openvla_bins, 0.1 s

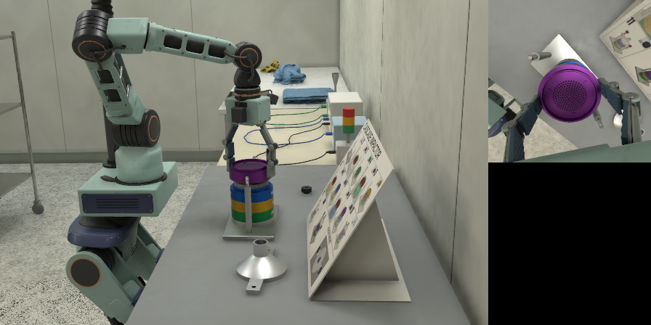R 16 18 1500, 4 96 28, 83 12 -55, 106. Base. Camera 1442, -4 -96 -28

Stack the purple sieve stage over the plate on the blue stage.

128 129 128 128 128 128 182 128 128 128
